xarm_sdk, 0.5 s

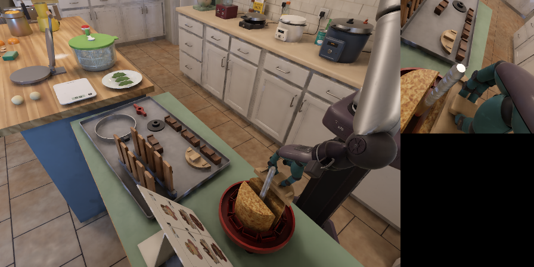R 445 -26 1057, 8 -3 -100, -8 -100 2, 20, tips 14 31 124, 24 66 125, 6 66 125, -10 43 56, -22 42 51. Base. Camera 852 142 1536, -45 -60 -66, -82 58 4
arm.set_servo_cartesian([445.4, -25.6, 1056.9, 178.9, -4.6, -4.6])
arm.set_gripper_position(180)
arm.move_thumb(14.1, 30.5, 123.8)
arm.move_index(24.1, 65.8, 125.1)
arm.move_middle(5.9, 66.0, 125.2)
arm.move_ring(-10.2, 42.9, 56.1)
arm.move_little(-21.8, 41.6, 51.4)
base.move(0.0, 0.0, 0.0)

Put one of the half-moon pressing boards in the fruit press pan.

arm.set_servo_cartesian([454.4, -27.0, 1038.0, 178.6, -5.0, -6.0])
arm.set_gripper_position(47)
arm.move_thumb(16.1, 53.8, 115.0)
arm.move_index(22.2, 54.5, 121.0)
arm.move_middle(5.4, 53.1, 120.0)
arm.move_ring(-10.6, 42.5, 55.6)
arm.move_little(-21.1, 40.7, 52.2)
